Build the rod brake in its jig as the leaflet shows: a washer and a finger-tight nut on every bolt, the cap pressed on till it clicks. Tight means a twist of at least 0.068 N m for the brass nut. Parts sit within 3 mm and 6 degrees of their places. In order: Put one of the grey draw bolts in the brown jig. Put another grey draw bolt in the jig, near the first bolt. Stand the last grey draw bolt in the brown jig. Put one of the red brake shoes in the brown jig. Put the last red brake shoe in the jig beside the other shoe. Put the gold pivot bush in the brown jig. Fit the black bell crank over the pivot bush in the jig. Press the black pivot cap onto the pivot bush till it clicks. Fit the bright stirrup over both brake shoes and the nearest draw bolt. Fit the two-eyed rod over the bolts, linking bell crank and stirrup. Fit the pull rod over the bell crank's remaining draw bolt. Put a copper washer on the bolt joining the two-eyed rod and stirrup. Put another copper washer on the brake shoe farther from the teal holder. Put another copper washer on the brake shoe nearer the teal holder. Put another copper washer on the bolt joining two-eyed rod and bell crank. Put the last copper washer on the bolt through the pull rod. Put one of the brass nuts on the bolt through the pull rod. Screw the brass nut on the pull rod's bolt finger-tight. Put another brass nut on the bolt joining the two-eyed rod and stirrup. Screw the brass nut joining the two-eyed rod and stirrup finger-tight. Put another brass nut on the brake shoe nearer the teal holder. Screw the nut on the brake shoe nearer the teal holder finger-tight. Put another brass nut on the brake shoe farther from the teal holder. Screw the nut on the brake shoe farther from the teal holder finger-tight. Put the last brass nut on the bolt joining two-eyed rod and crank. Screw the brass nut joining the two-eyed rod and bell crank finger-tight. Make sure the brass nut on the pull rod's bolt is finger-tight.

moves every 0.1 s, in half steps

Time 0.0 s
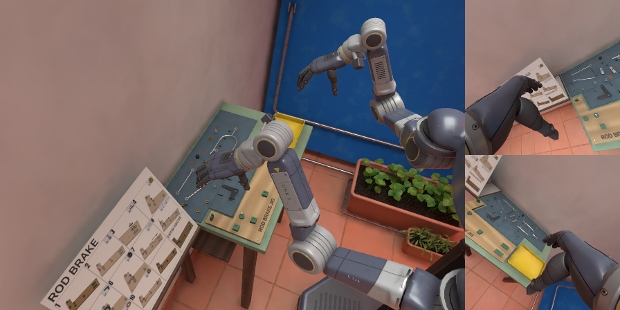C550 R570668463500600500404500527096t515488623i521606624m504606625r487607622l472604602e633683457 L493672371500600500596500473096t515512623i521394624m504394625r487393622l472396602e547683329

R503498496 L503498496
R501494497 L503494496
R501482497e498484501 L501484497e500484500
R503468496e499470498 L501470497e500470500
R503456496e500460500 L503456496e500458500
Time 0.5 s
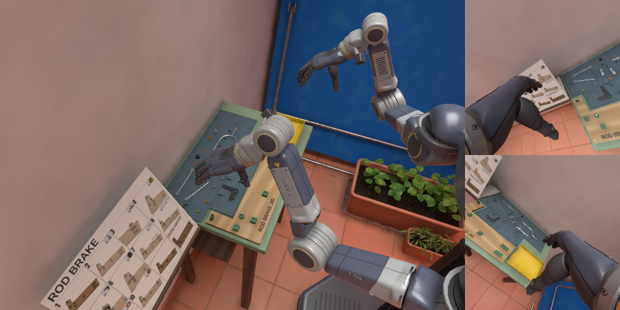C550 R570664463500600500404500527096t515488623i521606624m504606625r487607622l472604602e632679457 L493668371500600500596500473096t515512623i521394624m504394625r487393622l472396602e547679329

R503448496e496452502 L503448496e499450503
R501448497e496452502 L503448496e499450503
R501454497e498456501 L502454499e498454501
R501458497e498460501 L501458497e500458500
R503460496e500462500 L501460497e500460500
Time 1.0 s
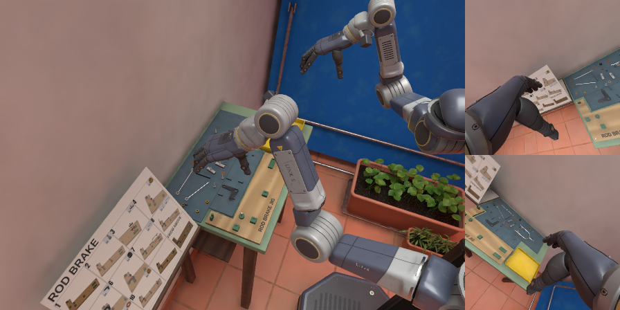C550 R570650463500600500404500527096t515488623i521606624m504606625r487607622l472604602e632667457 L493654371500600500596500473096t515512623i521394624m504394625r487393622l472396602e546667329

R503460496e500462500 L503460496e500462500
R503460496e498462501 L503462496e500462500
R503462496e497464499 L503464496e500464500
R501464497e499466498 L503464496e502464499
R501470497e503470496 L503470496e504468498
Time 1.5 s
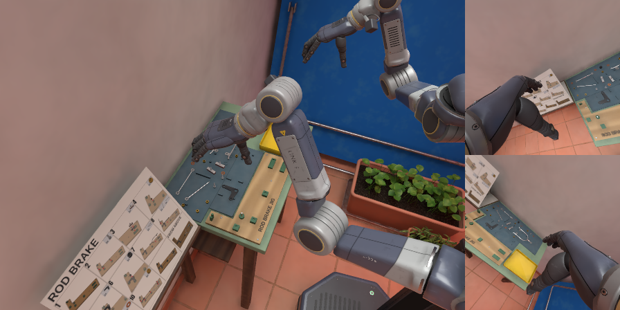C550 R570640463500600500404500527096t515488623i521606624m504606625r487607622l472604602e632656457 L493644371500600500596500473096t515512623i521394624m504394625r487393622l472396602e546656329

R503482496e503482496 L501482497e502480499
hold
hold
hold
L503498496
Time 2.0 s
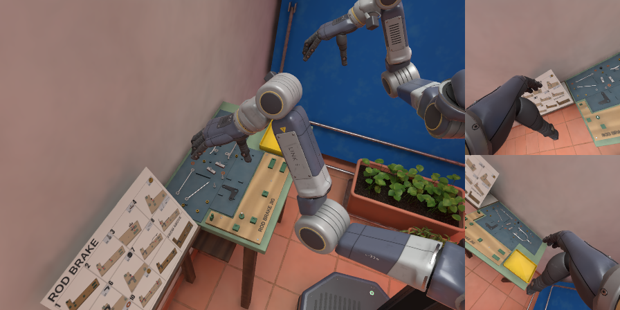C550 R570639463500600500404500527096t515488623i521606624m504606625r487607622l472604602e633654457 L493643371500600500596500473096t515512623i521394624m504394625r487393622l472396602e547654329

Rt500501500i500499500m500499500r500499500 Lt500499500i500501500m500501500r500501500
R499506485t500509501i500491501m500491500r500491500l500493504e504504498 L509506486t500491501i500509501m500509500r500509500l500507504
R495518469t500511501i500487501m500488500r500488500l500491505e516508496 L519518472t500489501i500513501m500512500r500512500l500509505
R490534451t500515501i500486501m500488500r500488500l501491504e531510495 L531534452t500485501i500514501m500512500r500512500l501509504
R482548433t500513500i500488500m500488500r500488500l501490504e542510493 L542546434t500487500i500512500m500512500r500512500l501510504
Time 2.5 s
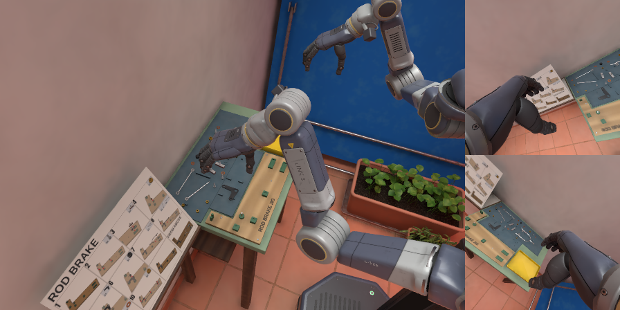C550 R568644458500600500404500527079t515499624i521593625m504595625r487595622l472596607e636656456 L497647366500600500596500473080t515501624i521407625m504405625r488405622l472404607e548661326

R479560418t500503500i500499500m500499500r500493500l500495502e548502492 L548554424t500498500i500501500m500501500r500507500l500506502e554576498
R476570409t500514500i500493500m500495500r500493500l500493502e545494494 L554564414t500487500i500507500m500505500r500507500l500507502e591578526
R475576402t500503500i500497500m500495500e515510494 L562572408t500496500i500503500m500505500e598578518
R474578401t500503500m500495500e481530490 L564574404m500505500r500503500e588572494
R472578397t500502500i500499500m500499500e462540489 L561574402t500498500i500501500m500501500e576570468
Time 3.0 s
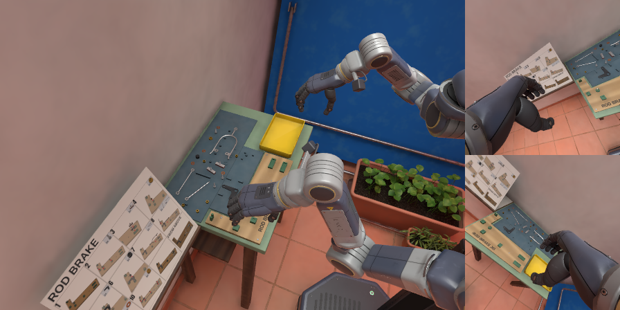C550 R561664433500600500404500527059t515511625i521584626m504586625r488585622l473587609e642658454 L512665343500600501596501473060t515489624i521416626m504414625r488414622l472413609e569682326

R470578398t500499500m500498500e454540486 L558574401t500501500m500502500e568570445
R472574401t500499500e451536485 L556572406t500501500
R477562415 L552562420
R485550433 L543548436
R492534455 L531532456500502500500
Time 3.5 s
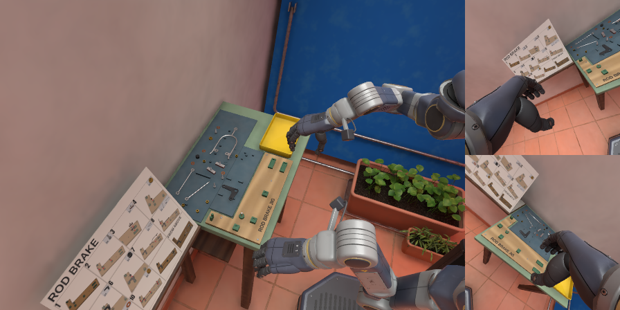C550 R554683408500600500404500527059t515510625i521584626m504584625r488585622l473586609e630668450 L526684319500600500596500473059t515490624i521416626m504416625r488415622l472413609e587698308

R494520472 L519520472
R498510488502500499500
hold
hold
hold
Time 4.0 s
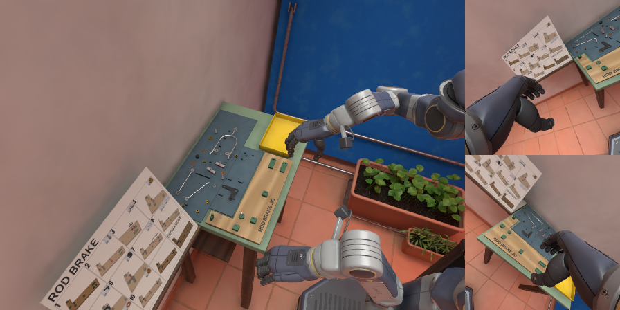C550 R553685406500600500404500527059t515510625i521584626m504584625r488585622l473586609e627669449 L528685317500600500596500473059t515490624i521416626m504416625r488415622l472413609e590700304

hold
hold
R503496496 L504498495
hold
R503498496 L503500496
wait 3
Lt500502500i500498500m500502499
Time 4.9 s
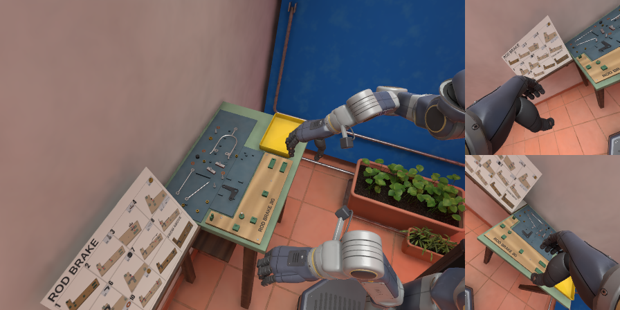C550 R553685406500600500404500527059t515510625i521584626m504584625r488585622l473586609e627669449 L528685316500600500596500473059t515490624i521416626m504416625r488415622l472413609e590700304

Lt500507501i498492501m500516493r500510498l500503500
Lt500515500i496484500m501531478r500528486l503523498
Lt500518499i495482498m501534461r502542463l506544481
Lt500515498i496487497m501524461r503534451l506542461
Lr502516461l501525456
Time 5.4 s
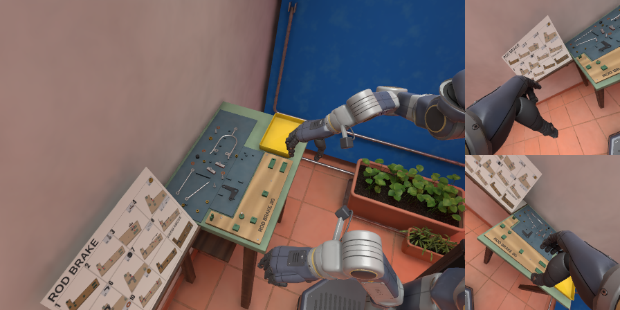C550 R553685406500600500404500527059t515510625i521584626m504584625r488585622l473586609e627669449 L528685316500600500596500473070t515511624i516396624m505455583r490460579l477461581e590700304

Lm501503491r501503480l502505471
Lm501501494l501499489
Lr500500498
Ll501500498
hold
Lr500500499l501500498
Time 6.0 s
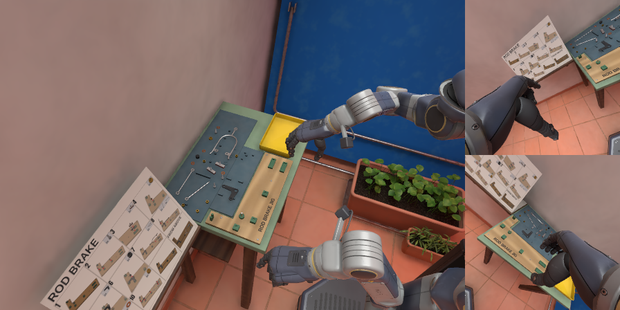C550 R553685406500600500404500527059t515510625i521584626m504584625r488585622l473586609e627669449 L528685316500600500596500473072t515512623i515394624m506457575r490460567l479462561e590700304

Ri500501500
Rt500498500i499503500m500496499r500499500 Ll500499499
Rt500491501i498510501m500479490r500487497l501495500
Rt500484500i496516500m501465472r501465481l503473496
Rt500482498i495516498m502466456r502457457l507454476
Rt500487498i496511497m502480464r502471451l506460456
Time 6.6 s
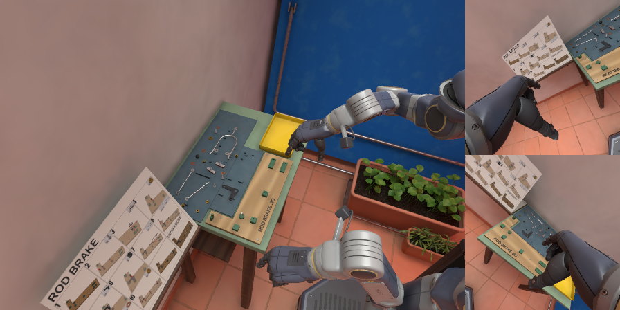C550 R553685406500600500404500527064t515498625i518598626m505555607r488560611l474569608e627669449 L528685316500600500596500473072t515512623i515394624m506457575r490460566l479461560e590700304

Ri498505498r502490464l503481459
Rt500497499m500498493r501499485l500497476
Rm500500495r500500496l500501491
Rr500500499l500500496
Rl500501497
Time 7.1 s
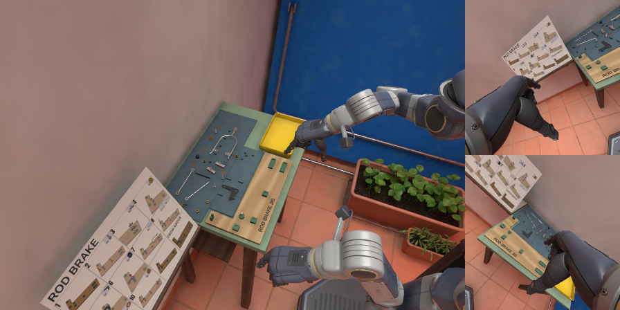C550 R553685406500600500404500527070t515488623i515603625m506543575r490540567l479538561e627669449 L528685316500600500596500473072t515512623i515394624m506457575r490460566l479461560e590700304

hold
hold
Re499508494
Re495540473
R501498497e489566449
Re487570439
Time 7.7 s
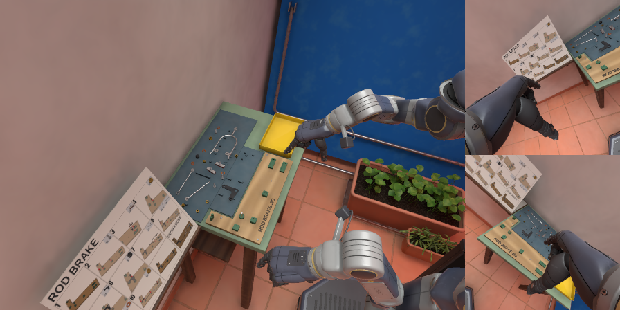C550 R553685406500600500404500527070t515488623i515603625m506543575r490540566l478539560e626677443 L528685316500600500596500473072t515512623i515394624m506457575r490460566l479461560e590700304

Re486564435
Re485558433
Re483552434
Re483544434
Re484536436
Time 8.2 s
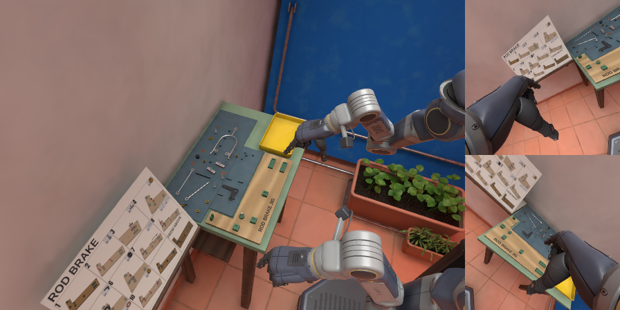C550 R553685406500600500404500527070t515488623i515603624m506543575r490540566l478539560e622692425 L528685316500600500596500473072t515512623i515394624m506457575r490460566l479461560e590700304

Re486530440
R503500496e486526444
Re486520449
Re485516451
Re487514455
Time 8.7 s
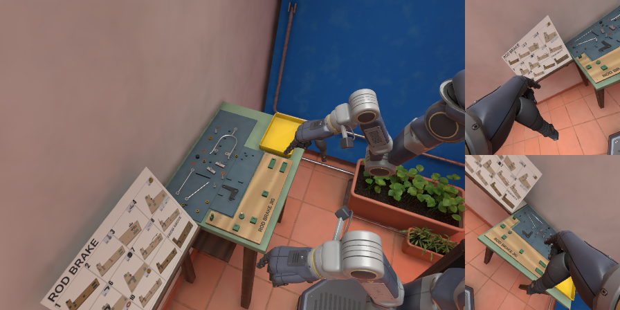C550 R553685405500600500404500527070t515488623i515604624m506543575r490540566l478539560e618699410 L528685316500600500596500473072t515512623i515394624m506457575r490460566l479461560e590700304

Re487510459
Re490508469
hold
hold
hold
hold
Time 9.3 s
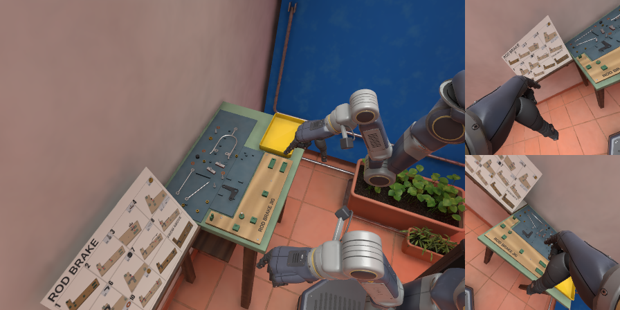C550 R553685405500600501404500527070t515488623i515604624m506543575r490540566l478539560e616700403 L528685316500600500596500473072t515512623i515394624m506457575r490460566l479461560e590700304

hold
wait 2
B503497499
B510490496
B519482493
B527475491
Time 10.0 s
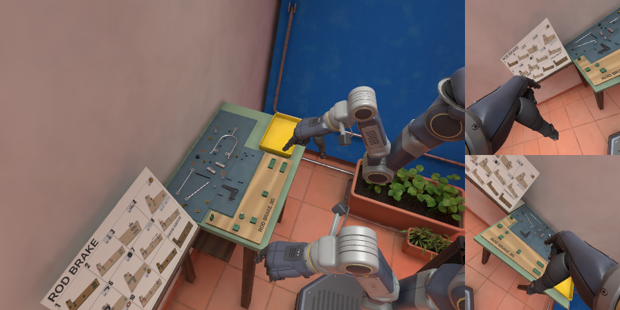C550 R552684408500600501404500528070t515488623i515604624m506543575r490540566l478539560e614700409 L527685319499600501596501472072t515512623i515394624m506457575r490460566l479461560e587700310

B534469489
B539463486
B543459485
B546456484
B547456484
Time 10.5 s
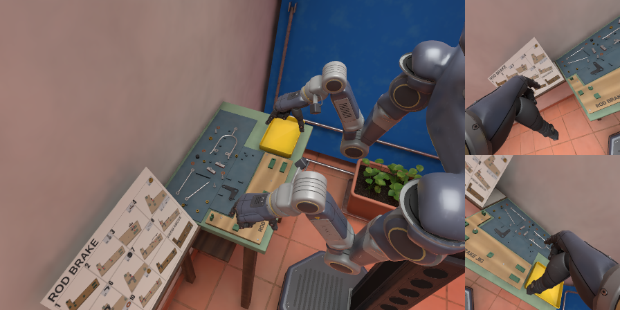C550 R541685438500600501405500533070t515488623i515604624m506543575r490540566l478539560e602700436 L511685350500600500594500467072t515512623i515394624m506457575r490460566l479461560e570700338

B546456484
B543458484
B540462486
B535468488
B528473490
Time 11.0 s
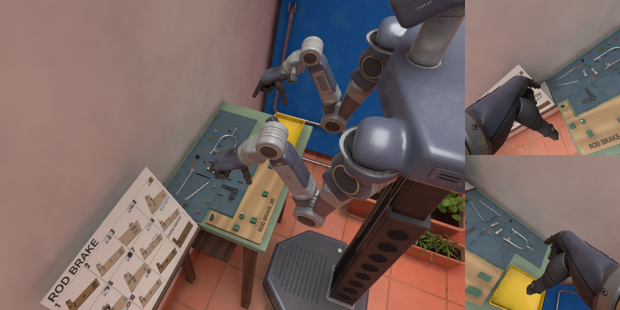C550 R531685475500600500408500538070t515488623i515604624m506543575r490540566l478539560e593700465 L495685390500600500592500461072t515512623i515394624m506457575r490460566l479461560e555700369

B521480492
B513488496
hold
hold
hold
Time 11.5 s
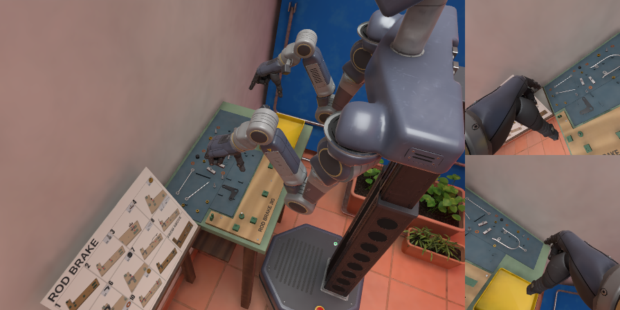C550 R529685483500600500408500540070t515488623i515604624m506543575r490540566l478539560e590700473 L492685398500600500592500460072t515512623i515394624m506457575r490460566l479461560e552700378

hold
hold
hold
hold
hold
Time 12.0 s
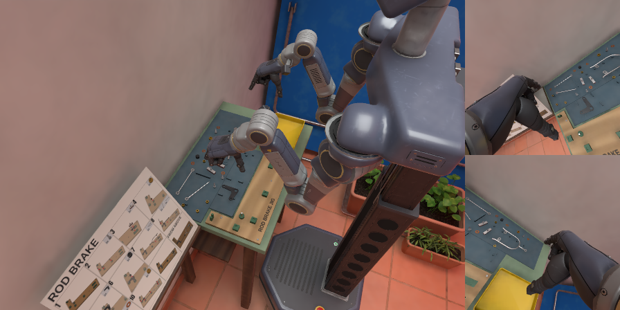C550 R528685483500600500408500540070t515488623i515604624m506543575r490540566l478539560e590700473 L492685398500600500592500460072t515512623i515394624m506457575r490460566l479461560e551700378

hold
hold
hold
hold
hold
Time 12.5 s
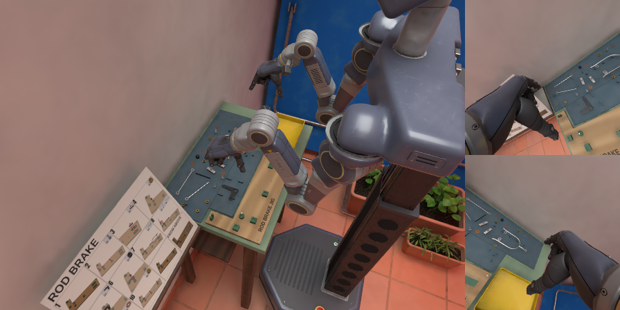C550 R529685483500600501408500540070t515488623i515604624m506543575r490540566l478539560e590700473 L492685398500600500592500460072t515512623i515394624m506457575r490460566l479461560e551700378

hold
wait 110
E503503
E516519
E536543
E550559
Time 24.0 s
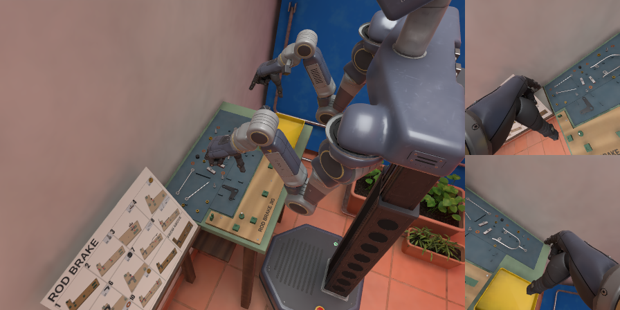C550 R529685483500600501408500540070t515488623i515604624m506543575r490540566l478539560e590700473 L492685398500600500592500460072t515512623i515394624m506457575r490460566l479461560e551700378

E546555
hold
hold
hold
hold
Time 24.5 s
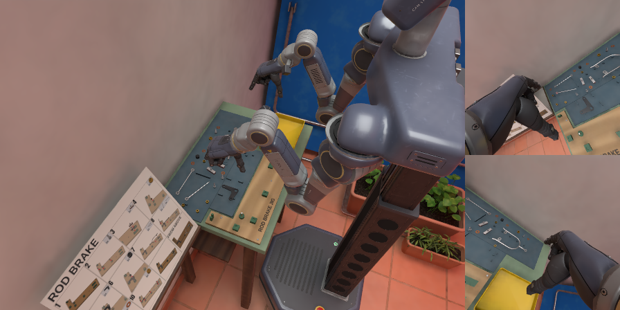C550 R529685483500600501408500540070t515488623i515604624m506543575r490540566l478539560e590700473 L492685398500600500592500460072t515512623i515394624m506457575r490460566l479461560e551700378

hold
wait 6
R502506499e500506500 L502506499e498506501
R502520499e500520500 L502520499e498520501
R502536499e500536500 L501536497e500536500
R501546497e503544497 L501546497e505544496
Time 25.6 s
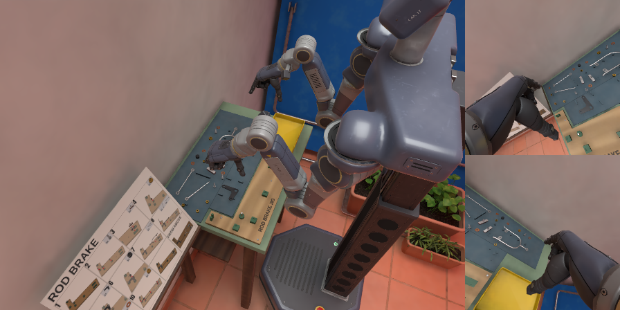C550 R528691483500600501408500540070t515488623i515604624m506543575r490540566l478539560e591705472 L492691398500600500592500460072t515512623i515394624m506457575r490460566l479461560e552705377

R501550497e508546492 L502550499e507546491
R502546499e506544493 L502546499e504544494
R504536498e497540503 L504538498e497540503
R502524499e487532514 L502524499e489532516
Re490516511 Le490516513
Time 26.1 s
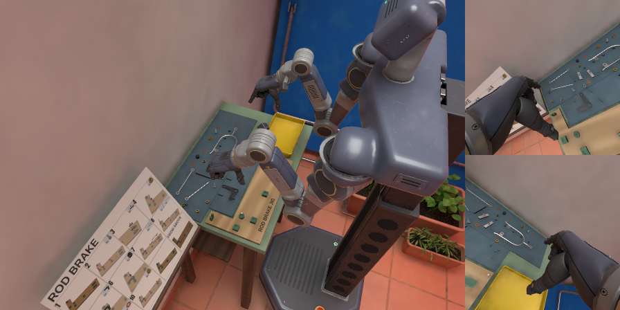C550 R529701483500600501408500540070t515488623i515604624m506543575r490540566l478539560e591716472 L492701398500600500592500460072t515512623i515394624m506457575r490460566l479461560e552716377

hold
hold
hold
L503500497
hold
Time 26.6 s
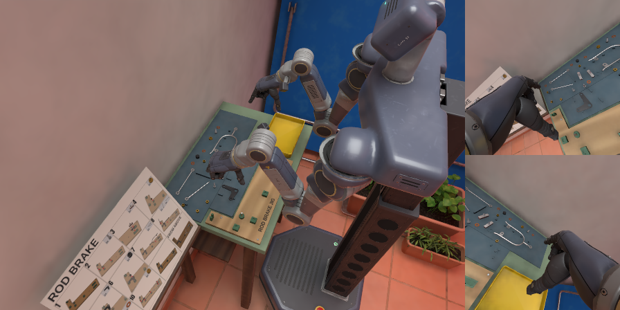C550 R529701483500600501408500540070t515488623i515604624m506543575r490540566l478539560e590716473 L492701398500600500592500460072t515512623i515394624m506457575r490460566l479461560e551716378

hold
hold
hold
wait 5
L497514508501502502500t500497501i500508502
L493532518501506502500t500489502i500517500
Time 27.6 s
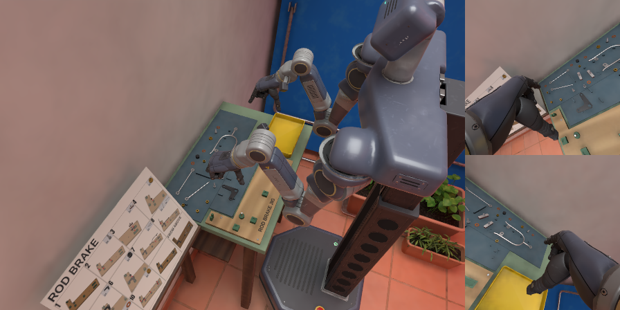C550 R528701483500600501408500540070t515488623i515604624m506543575r490540566l478539560e590716473 L492702398499600500592501460072t515512623i515395624m506457575r490460566l479461560e552717376

L487556530502512504500t500489501i500516497
L479576542502516506500t500488500i500512492
L475588548504518505500t500492497i501512483
L475594552504520505500t500491491i501511486
L475594552505520507500t501487483i501510491
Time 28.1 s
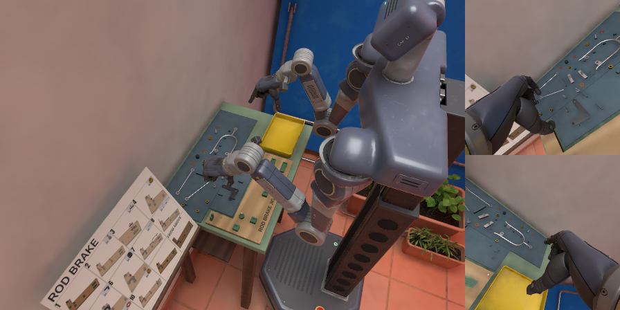C550 R529701483500600501408500540070t515488623i515604624m506543575r490540566l478539560e590716473 L486721409497600502585504448043t515496623i516420613m506457575r490460566l479461560e561719363

L476590550505518507500i501510498
L481576541504514505500t500489490i501512500
L483562531502512506500t501490496i501505500
L488542523t501490499i501505500
L495526513t501490500
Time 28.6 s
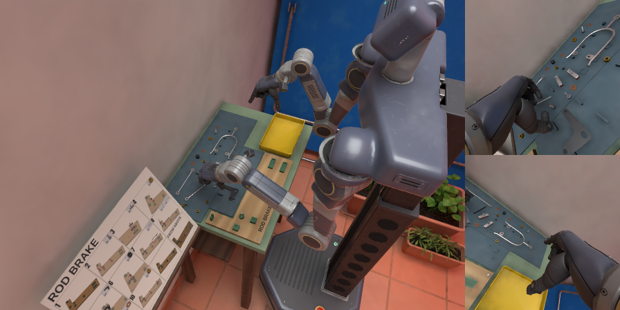C550 R528701483500600501408500540070t515488623i515604624m506543575r490540566l478539560e590716473 L480743421493600505577508436017t517477606i518434608m506457575r490460566l479461560e562720360

L499512507
Lt500500499i501506498m500500499r500500499l500500499
Lt500502499i500501500m500499500r500499500
Lt500499500
Lt500495499i500503499m500500499r500499500
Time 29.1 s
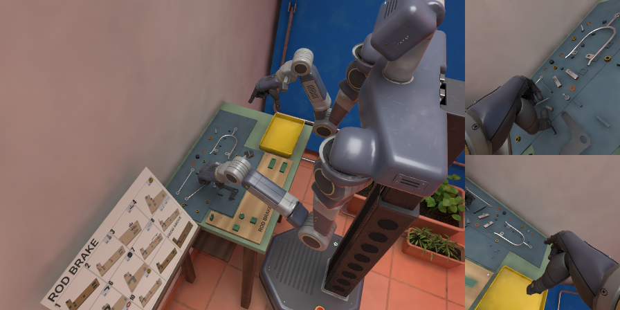C550 R528701483500600501408500540070t515488623i515604624m506543575r490540566l478539560e590716472 L479744422493600505577509436011t517473606i518438607m506456574r490460566l479461559e562720360

Lt501488496i502510495m500500497r500500497l501500498
Lt500499500i499498500m500501500r500501500l500500501
L500498500i499495502m500500501l500500501
Lr500500502
hold
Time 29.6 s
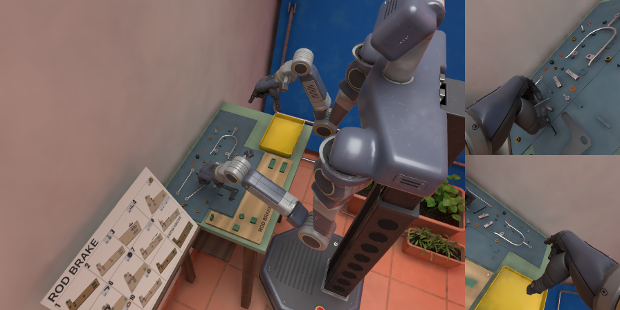C550 R528701483500600501408500540070t515488623i515604624m506543575r490540566l478539560e590716473 L479744422493600505577509436007t517469606i518437607m506457574r490460566l478461560e562720360

hold
hold
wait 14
L503516497502494499500
L505532496502488499500
L505532496500490500500
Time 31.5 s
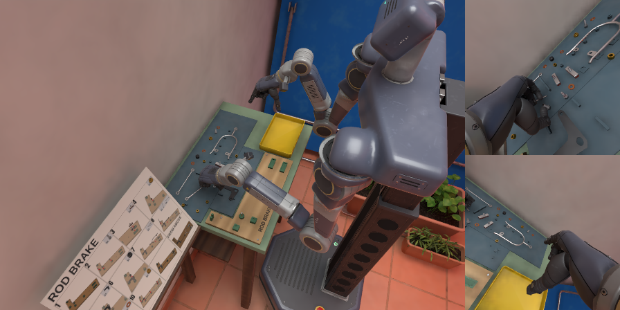C550 R528701483500600501408500540070t515488623i515604624m506543575r490540566l478539560e590716473 L479749422493600506580509441008t517469606i518437608m506456574r490460566l479461560e563720358

L503522497
L502512499
hold
hold
Lt500496500i500504500
Lt500495500i500505500
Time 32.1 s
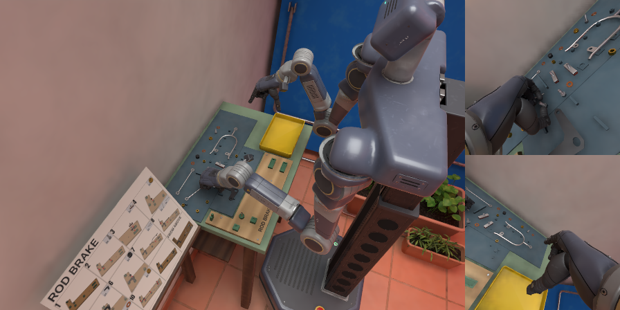C550 R528701483500600501408500540070t515488623i515604624m506543575r490540566l478539560e590716473 L479751422493600505580509441007t517469606i518437608m506456574r490460566l479461560e564720357

hold
Li501505500
Li501505500
Lt501499500i501505500
Lt500498500i500505500
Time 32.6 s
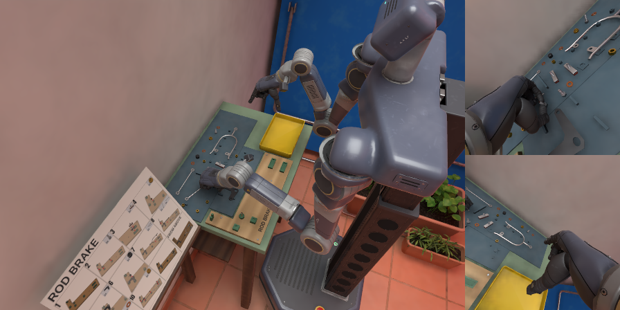C550 R528701483500600501408500540070t515488623i515604624m506543575r490540566l478539560e590716473 L479751422493600505580509441000t517464606i519445608m506456574r490460566l479461560e564720357

Lt500497500
Lt500500499i500501499
Lt501497498i501503497m500500498r500500497l500499498
Lt501497497m500500497l501500497
Lt501495498i501505498m500500497r500500497l501499497
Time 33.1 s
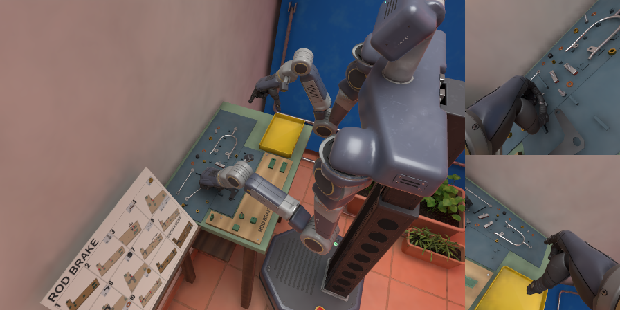C550 R528701483500600501408500540070t515488623i515604624m506543575r490540566l478539560e590716473 L479751422493600505580509441000t518464606i519447607m507456572r490460564l479461558e564720357

Lm500500497r500500497l501499497
Lm500500497r500500497
Lm500500497r500500497l500500498
Lm500500497r500500497l500500498
hold
Lm500500497r500499497l500499498
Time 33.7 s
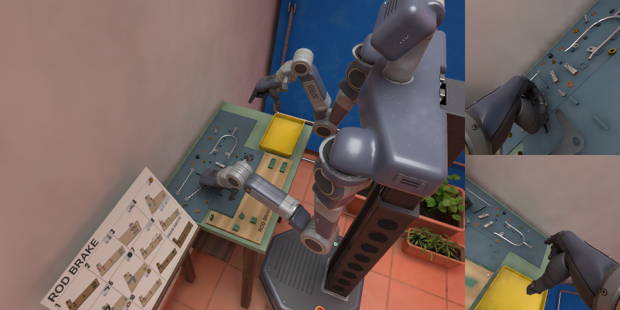C550 R528701483500600501408500540070t515488623i515604624m506543575r490540566l478539560e590716473 L479751422493600505580509441000t518463606i519447608m507456567r490460559l479460554e564720357

hold
L504490498m500500497l500499498
L504466494m500499498r499499499
L508446483
L519440457497502497500
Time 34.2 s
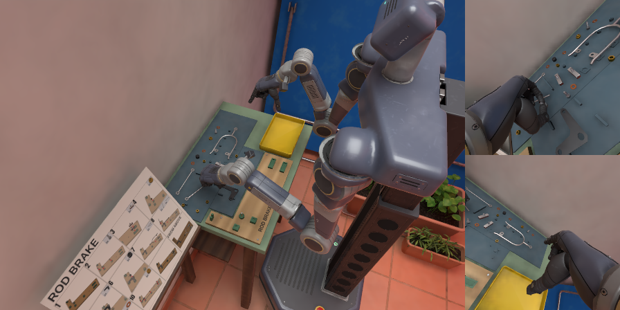C550 R528701483500600501408500540070t515488623i515604624m506543575r490540566l478539560e590716473 L481743419493600505580509441000t518463606i519447608m507455563r490458557l478458551e564720357

L534450427492504491500m500499499r500498499
R503498497 L546472400486506488500
L552492384484510487500
L556502376483510486500
L552506384485508485500e539488448
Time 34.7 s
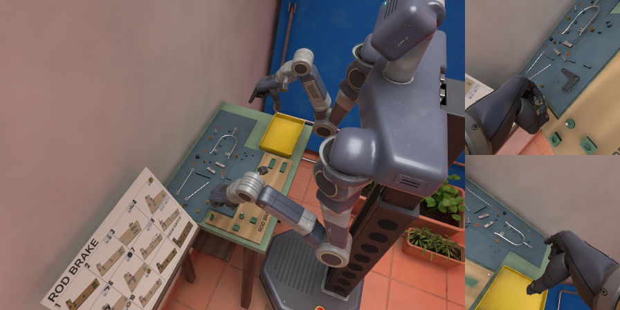C550 R529701483500600501408500540070t515488623i515604624m506543575r490540566l478539560e590716472 L494738390503600492576493436000t518463606i519447608m507455562r490457556l478458551e572718346

L543518408486506488500e537484449
L531528435491504493500
L516534462496502495500
L509530485
L505518496
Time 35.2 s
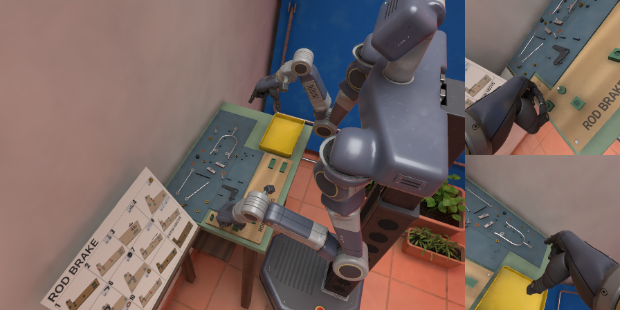C550 R529701483500600501408500540070t515488623i515604624m506543575r490540566l478539560e590716473 L500745377508599487574485434000t518463606i519447608m507455562r490457556l478458551e580714336

hold
hold
hold
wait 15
L501498497498490505500
L503498497495482509500
